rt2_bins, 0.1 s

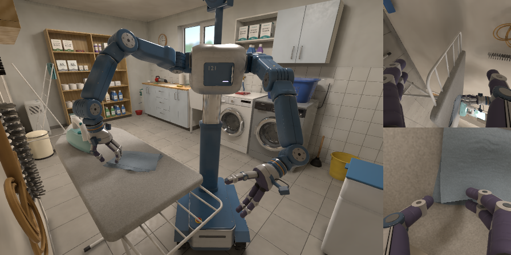R 494 -494 913, -18 9 -98, 5 100 8, 52, tips 0 -31 146, 12 38 146, -12 38 147. L 720 -2 913, 35 -84 -40, 15 -37 92, 126, tips 0 76 146, 12 -74 147, -12 -74 147. Camera 1152 -136 1296, -94 -1 -34, -1 100 0

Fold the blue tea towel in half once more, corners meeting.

0 128 128 128 128 128 128 150 128 128 128 128 128 128 128 128 128 128 128 128 128 128 128 0 128 128 128 128 128 128 128 128 128
